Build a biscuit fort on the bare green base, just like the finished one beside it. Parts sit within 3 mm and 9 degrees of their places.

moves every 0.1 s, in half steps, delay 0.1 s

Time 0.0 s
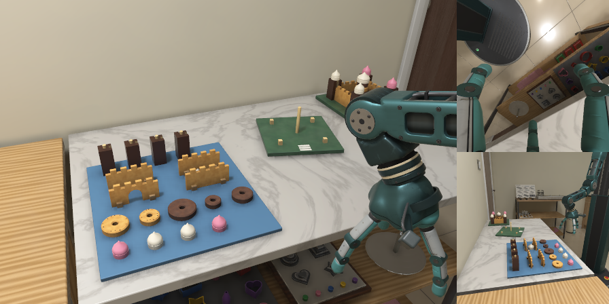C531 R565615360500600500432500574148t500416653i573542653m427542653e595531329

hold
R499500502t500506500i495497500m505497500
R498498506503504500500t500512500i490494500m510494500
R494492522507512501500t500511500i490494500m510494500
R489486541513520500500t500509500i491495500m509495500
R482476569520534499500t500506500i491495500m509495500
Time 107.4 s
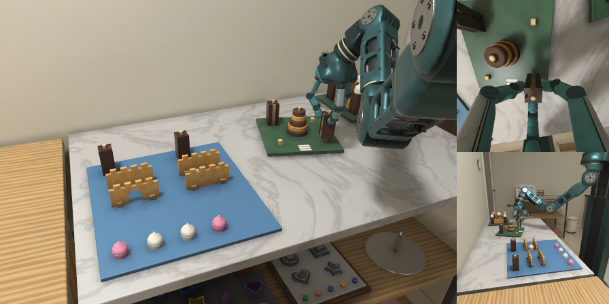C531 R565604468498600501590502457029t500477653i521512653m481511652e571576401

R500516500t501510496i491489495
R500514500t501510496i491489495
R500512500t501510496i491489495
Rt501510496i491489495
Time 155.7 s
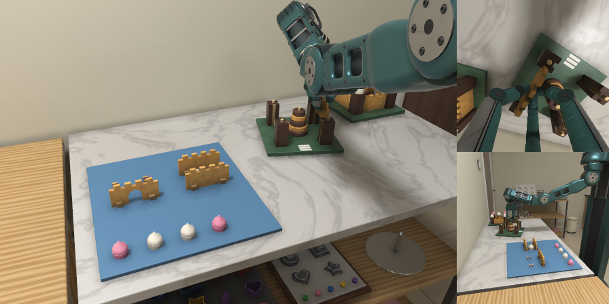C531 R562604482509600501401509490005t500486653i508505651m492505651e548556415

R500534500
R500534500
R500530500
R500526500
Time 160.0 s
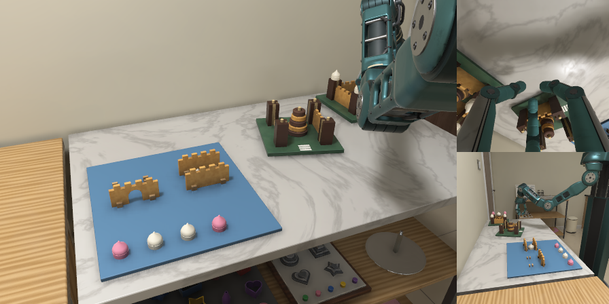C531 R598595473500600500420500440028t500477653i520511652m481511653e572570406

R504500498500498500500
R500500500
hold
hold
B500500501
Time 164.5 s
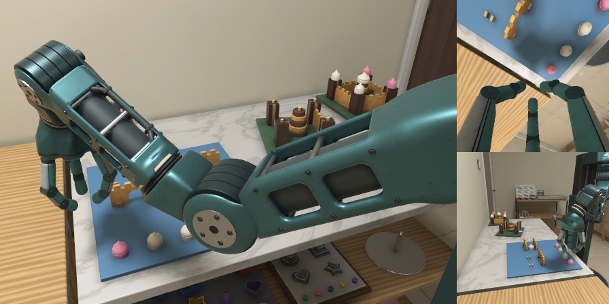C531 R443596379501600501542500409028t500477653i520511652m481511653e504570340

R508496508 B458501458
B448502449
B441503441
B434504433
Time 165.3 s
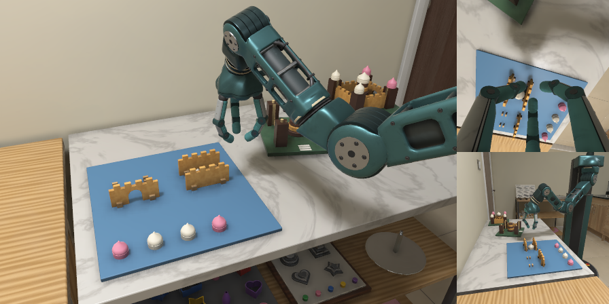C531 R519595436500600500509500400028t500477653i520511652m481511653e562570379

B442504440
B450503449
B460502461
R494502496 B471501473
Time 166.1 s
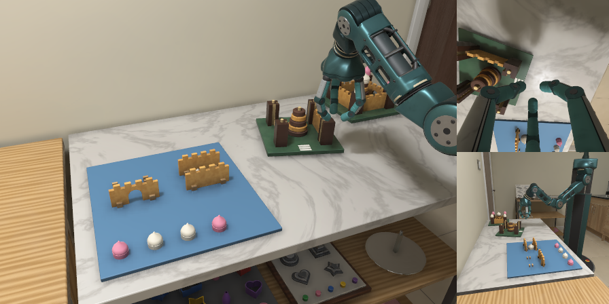C531 R563595454500600500491500400028t500477653i520511652m481511653e596570390

hold
R504498499
hold
hold
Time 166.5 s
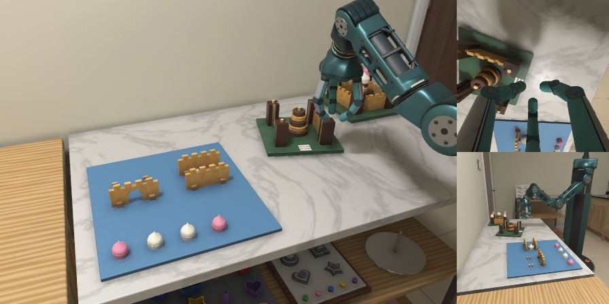C531 R564595454500600500491500400028t500477653i520511652m481511653e596570390

hold
B501500499
B507500492
B521500477
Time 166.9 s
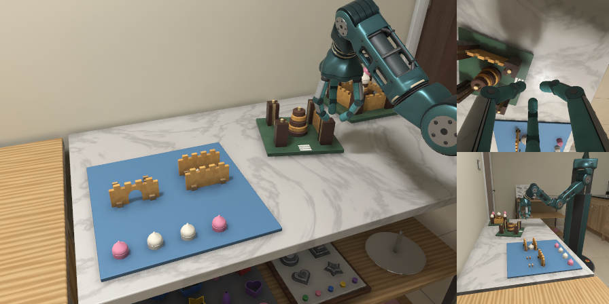C531 R564595454500600500491500400028t500477653i520511652m481511653e596570390

B537499456
R494504503 B550497438
R495506505 B557496428
B559495428
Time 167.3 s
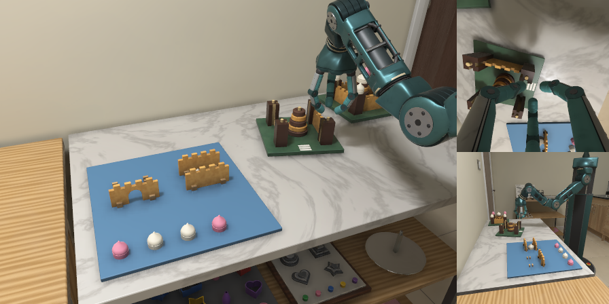C531 R563595469500600500477500403028t500477653i520511652m481511653e587570401

B556496433
B546497445
B533498462
B517498479
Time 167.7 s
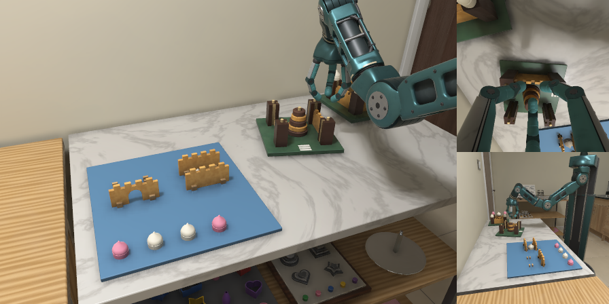C531 R567596485500600500463500407028t500477653i520511652m481511653e580570412

R503496496
hold
hold
R497500499
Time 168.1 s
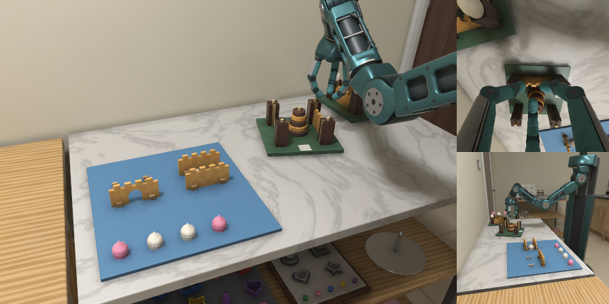C531 R568595486500600500461500408028t500477653i520511652m481511653e579570416

hold
hold
hold
hold
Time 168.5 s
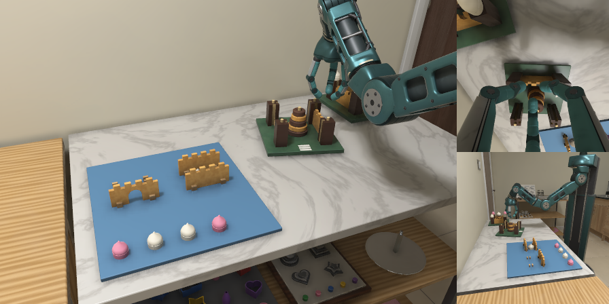C531 R567595486500600500461500408028t500477653i520511652m481511653e579570415

hold
hold
R496500500 B500500500
R489500496500498500500
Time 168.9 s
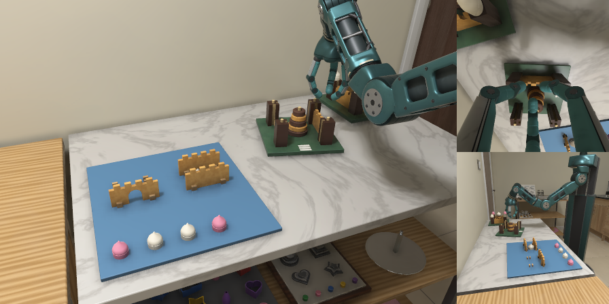C531 R567595486500600500461500408028t500477653i520511652m481511653e578570415

R471500490500494500500
R450500479500488500500
R423500468500482500500
R402500458500478500500
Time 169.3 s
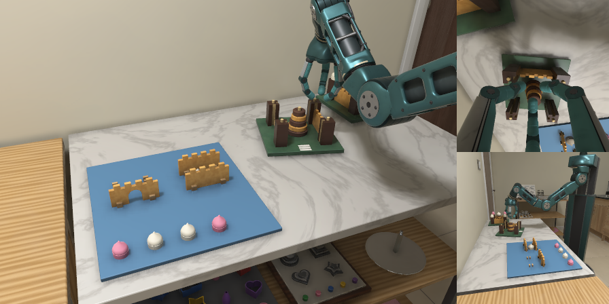C531 R560595484500600500466500406028t500477653i520511652m481511653e576570414

R387500445500474500500
R384500438500472500500
R387500430500472500500
R389498425500472500500
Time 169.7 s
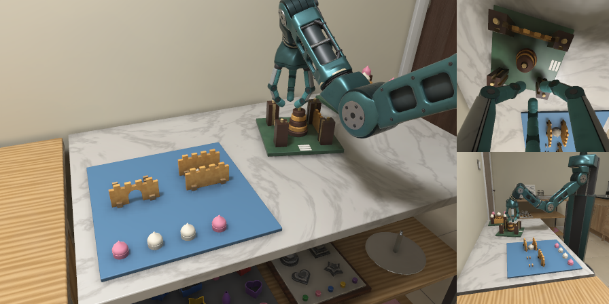C531 R535595471501600501486501401028t500477653i520511652m481511653e563572406

R395500419498472501500
R400500417498472501500
R404500411498472501500
R407500407501472502500
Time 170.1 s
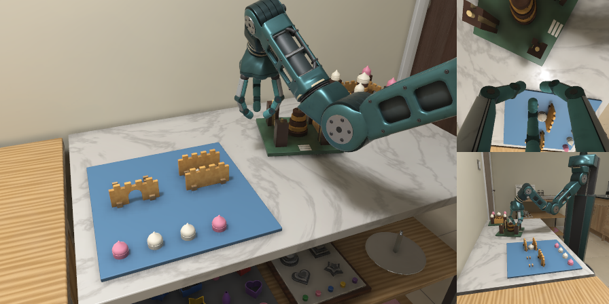C531 R514595453501600500507500400028t500477653i520511652m481511653e554574397

R413500402501472502500
R420502401498474501500
R428512401498474501500
R438524408498476501500
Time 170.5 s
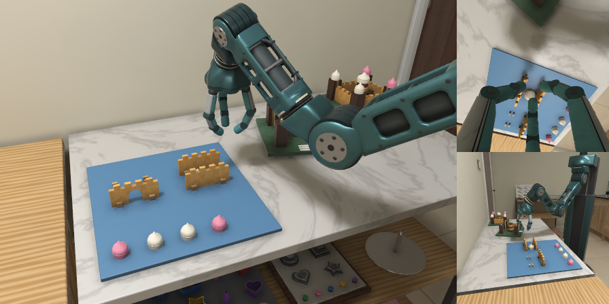C531 R499596436500600500523500403028t500477653i520511652m481511653e548575388

R452538423500480500500
R466542443500486500500
R482534467498492501500
R492520484498496501500
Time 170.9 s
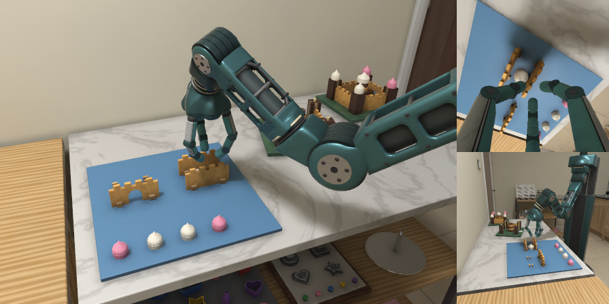C531 R489604421500600500536500407028t500477653i520511652m481511653e546579378

R497508495
hold
R500500500
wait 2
R502502504
R505506506
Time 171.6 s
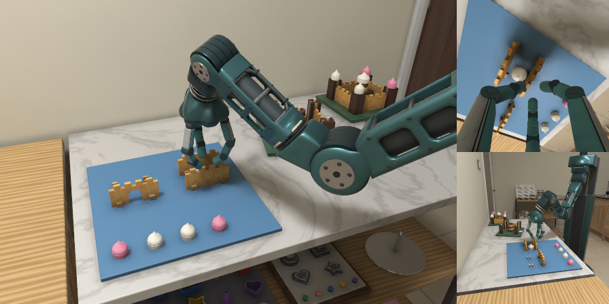C531 R489605420500600500537500407028t500477653i520511652m481511653e547580378

R505516506
R503524505
R502530504
R501530502
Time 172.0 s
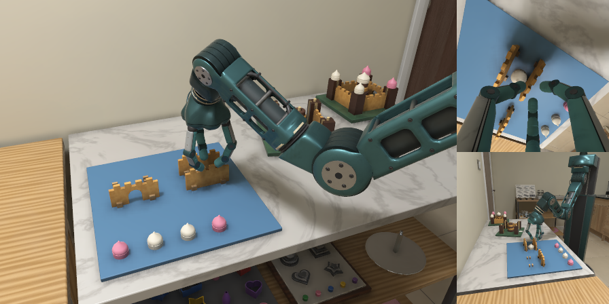C531 R490608421500600500536500407028t500477653i520511652m481511653e548581377

R500528500
R499524498
R499520498
R500516500
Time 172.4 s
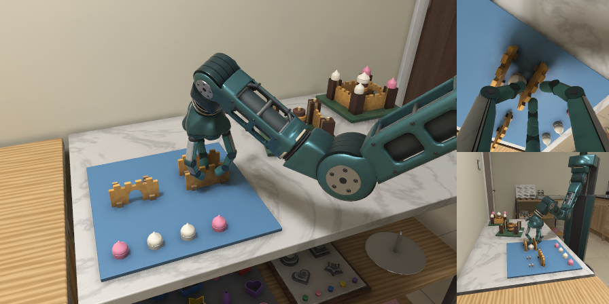C531 R490613421500600500536500407028t500477653i520511652m481511653e550582377

R500512500
R500508500
hold
hold
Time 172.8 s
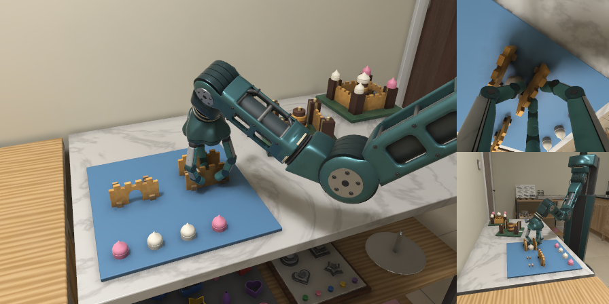C531 R490616421500600500536500407028t500477653i520511652m481511653e550583376

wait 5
Rt500506500i496498501m505497500
hold
Rt500506500i496498500m505497500
Rt500506499i494497499m505497499
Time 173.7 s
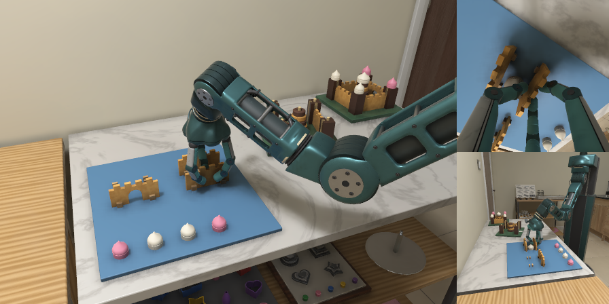C531 R490616421500600500536500407019t500483653i516509653m485509653e550583376

Rt500506500i495497500m505497500
Rt500505500i495497500m505497500
Rt500500499i495497500m500500499
Rt500499499i494497499m500500499
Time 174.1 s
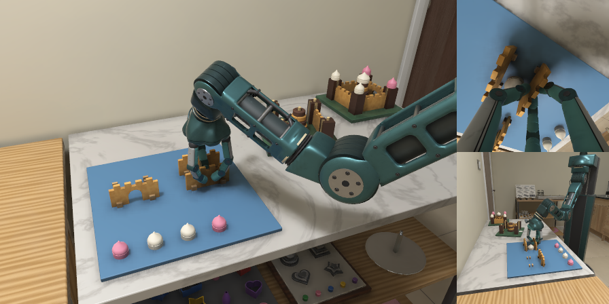C531 R490616421500600500536500407011t500486654i512507654m488507653e550583376

Ri494496499
Rt500505499i497498498m504498499
Rt500509496i494496495m508495496
Rt500512495i491494493m512493494
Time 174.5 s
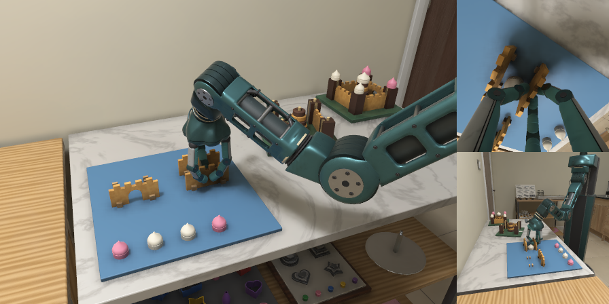C531 R490616421500600500536500407008t500486653i509505653m490506652e550583376

R500496500i490494494m510494495
R499492498i491494495m507495496
R499480498i493495495m506496496
R500462500i493495496m506496496
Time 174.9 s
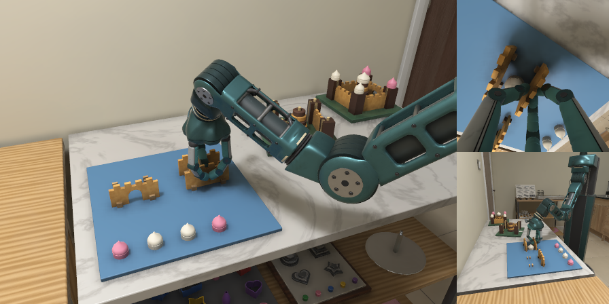C531 R490615421500600500536500407004t500486653i508504651m492504651e550583377

R500440500i494494496m506495497
R502422499i491495495m508495496
R503416505
R506422517500502500500
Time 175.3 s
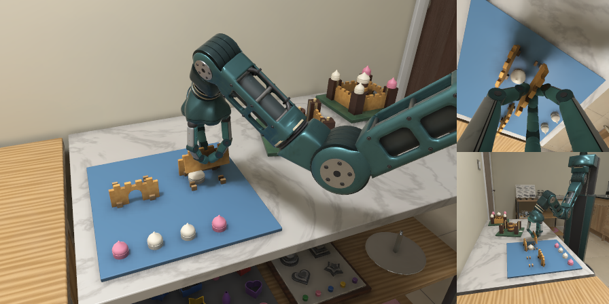C531 R490600421500600500537500407004t500486653i507504651m493504651e546578379

R513438536500504500500
R520462557499506498500
R533480579499508498500
R545492598500510500500
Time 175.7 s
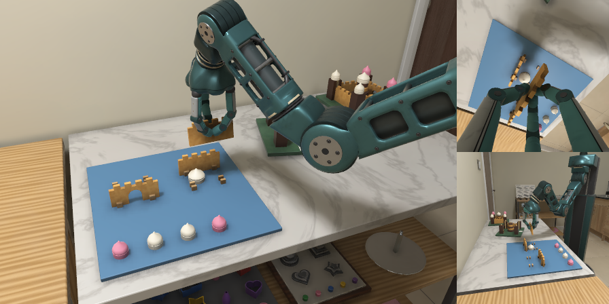C531 R494591432500600500533500406004t500486653i507504651m493504651e544572386

R553498607500510500500
R560500611500510500500
R565500609501510502500
R573500607503512501500
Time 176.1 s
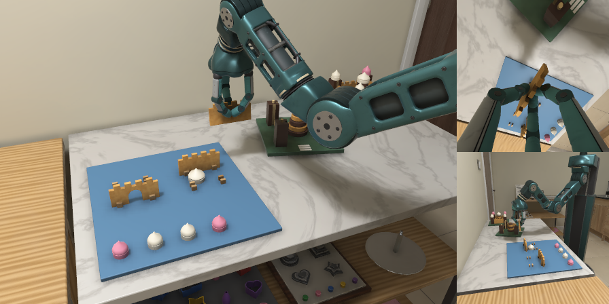C531 R506591454500600499526499403004t500486653i507504651m493504651e550569399

R580498603502512499500
R586498601500512500500
R589500599500510500500
R596500594502510499500
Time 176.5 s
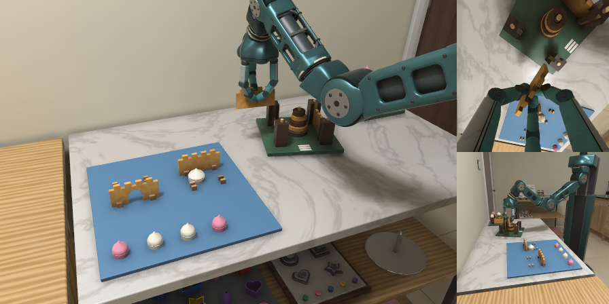C531 R521591472500600499519499402004t500486653i507504651m493504651e557565407

R596498585503510501500
R592500576503510501500
R578504560500508500500
R560510542500506500500
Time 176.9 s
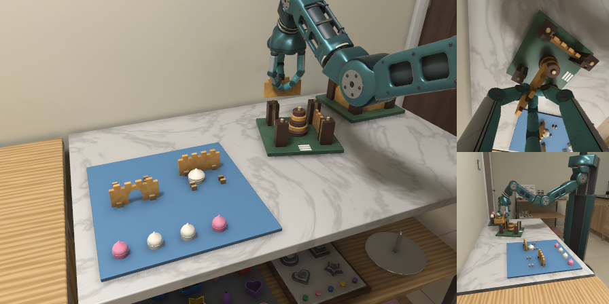C531 R541591491500600499511499401004t500486653i507504651m493504651e569560419

R536512525502504499500
R517516512
R504512505
hold
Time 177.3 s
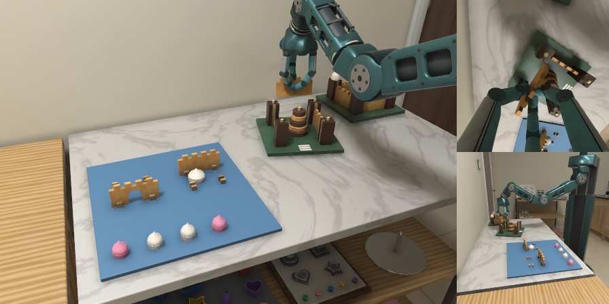C531 R546594494500600500510500400004t500486653i507504651m493504651e572560420

hold
hold
hold
R499500498
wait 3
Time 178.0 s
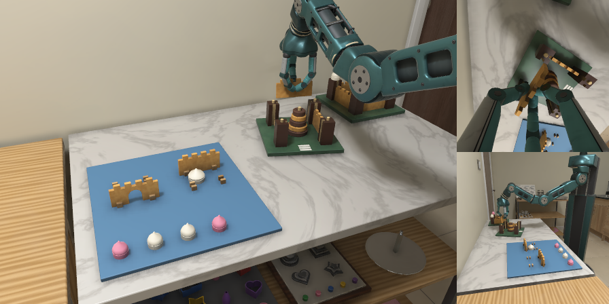C531 R546594494500600500510500400004t500486653i507504651m493504651e572560420

R503500501504502503500
R504502500509502505500
R506508499512502506500
R504514500512502506500
R504518500508502503500
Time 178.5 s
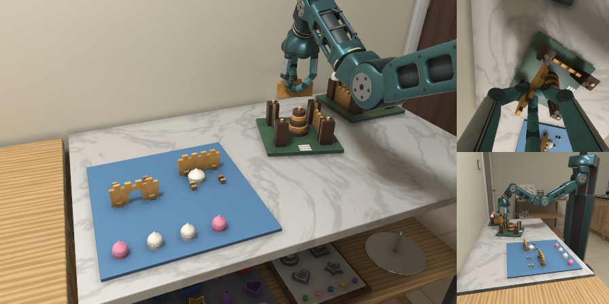C531 R547595495497600506508506401004t500486653i507504651m493504651e573566417

R503516501
R501512502
R500508500
hold
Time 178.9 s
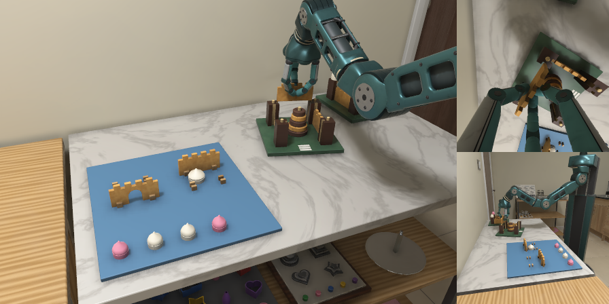C531 R548598495497600509508509401004t500486653i507504651m493504651e574567416

hold
hold
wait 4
R499498503503500501500
hold
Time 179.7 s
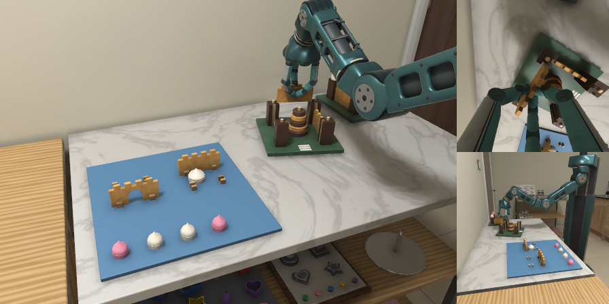C531 R548598495497600509508509401004t500486653i507504651m493504651e574568416

hold
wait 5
R501500497
R501502497
R501506497
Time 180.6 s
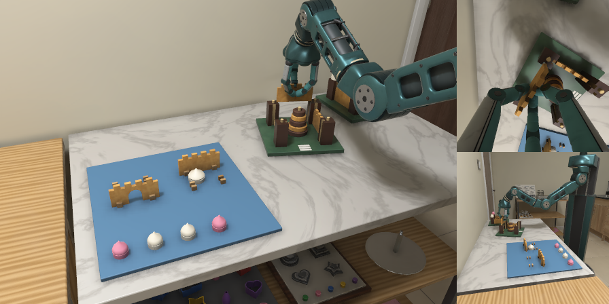C531 R547598495496599510508510401004t500486653i507504651m493504651e574568415

R500510500
R500516500
R500522500
R502526499
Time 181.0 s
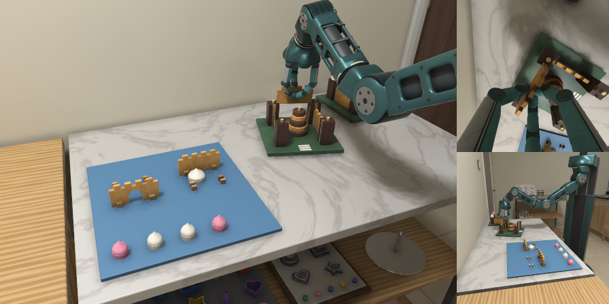C531 R548601495496599510508510401004t500486653i507504651m493504651e574569414

R500530500
R500534500
R500536500
R500534500
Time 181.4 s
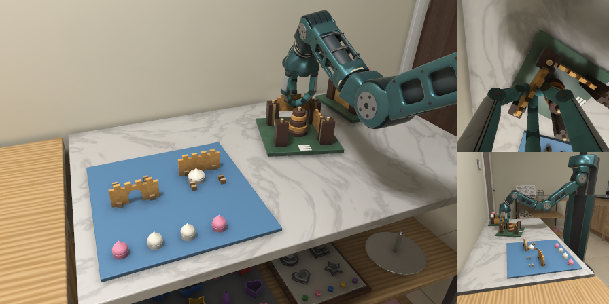C531 R548607495496599510508510401004t500486653i507504651m493504651e575571413

R500528500
R500524500
R499520498
R499518498
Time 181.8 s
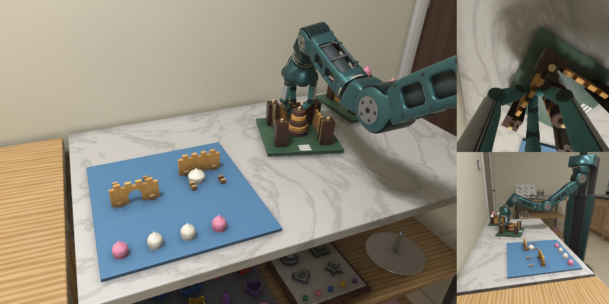C531 R548613495496599510508510401004t500486653i507504651m493504651e575572412

R500512500
R500508500
hold
hold
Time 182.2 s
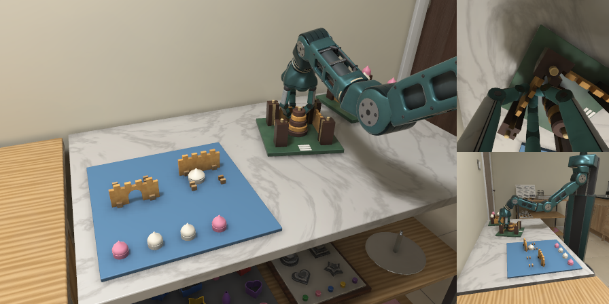C531 R548615495496599510508510401004t500486653i507504651m493504651e575573412

Rt500509496i493496496m506497496
Rt500503497i501500498m499501498
Rt500495499i509505501m491505501
Rt500493500i512507502m488507502
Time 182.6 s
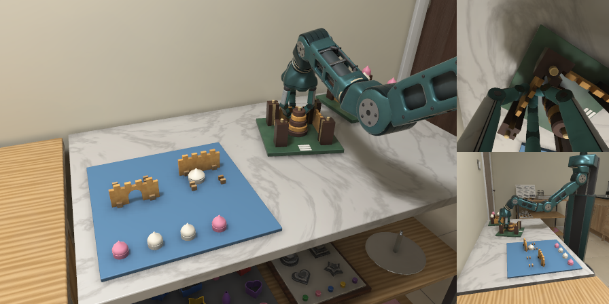C531 R548615495496599510508510401006t500485653i508505651m492505650e575573412

Rt500493500i512507502m488507502
Rt500496500i506504501m494504501
Rm498501500
hold
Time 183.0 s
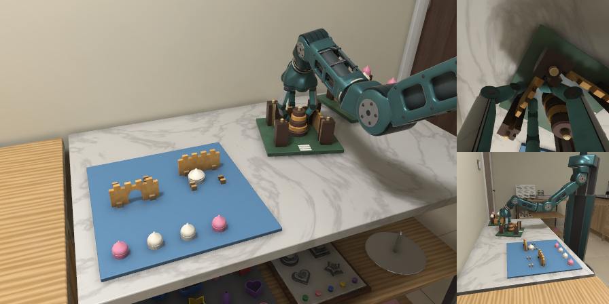C531 R548616495496599510508510401028t500478652i519511653m480511652e575573412

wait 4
R500496500
R500492500
R500478500
R500458500
R500440500
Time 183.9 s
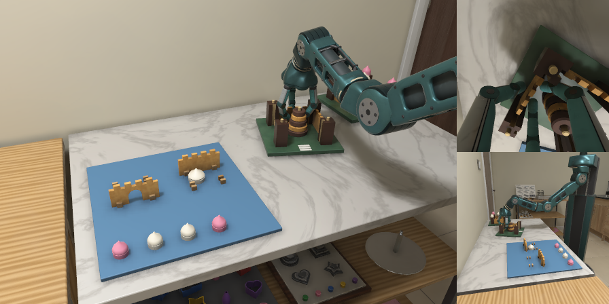C531 R548613495496599510508510401028t500477652i520511653m480511652e575572412

R499432498
R493440495
R480458490497498499500
R458478478497496499500
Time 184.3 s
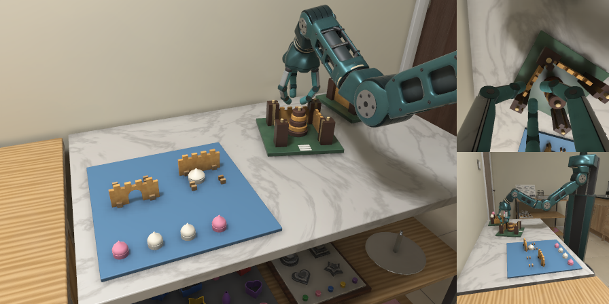C531 R547600494496599510508510401028t500477652i520511653m480511652e573569414

R434490463497492499500
R412500447496490497500
R397500434496488497500
R392500423496488497500
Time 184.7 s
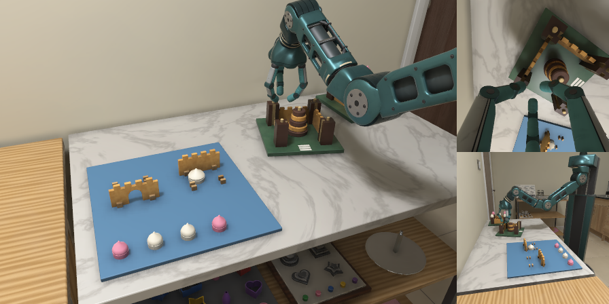C531 R532598486497600508514508401028t500477652i520511653m480511652e565568410

R391500417495486498500
R396500412495486498500
R401500410495488498500
R408500404495488498500
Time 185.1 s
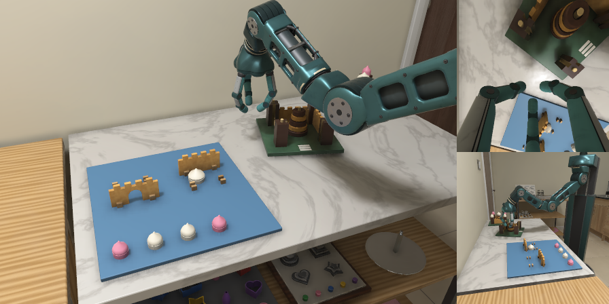C531 R511598469498600504523505403028t500477652i520511653m480511652e554569402

R411500401496486497500
R420502401497486499500
R427506402496488500500
R441514413495490498500
